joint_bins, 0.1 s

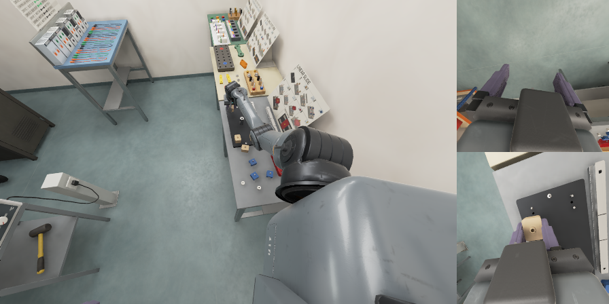R joints 12 35 53 56 -15 -72 32, 327 -831 927, 9 -33 -94, -97 -26 0, 35. L joints 29 -2 14 75 -32 -106 20, 579 275 968, 0 0 -100, 0 -100 0, 94. Torso joints 557. Base. Head -77 60. Camera 175 -65 1674, 11 -49 -87, -98 -22 0

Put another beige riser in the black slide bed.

134 135 126 110 126 137 121 0 128 128 128 128 128 128 128 255 128 128 128 128 128 128
